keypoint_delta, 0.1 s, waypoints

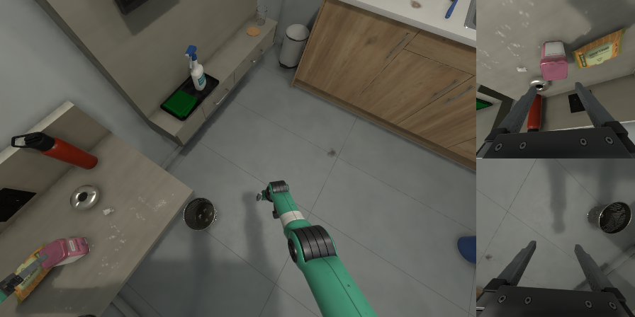R 142 847 115, 0 100 0, -100 0 2, 80. L -646 604 -125, -31 85 43, -82 0 -58, 80. Base. Camera 1560, 0 93 36, 100 0 0

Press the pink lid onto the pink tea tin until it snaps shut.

R500500500 L508488493499498499499500499 B500500500
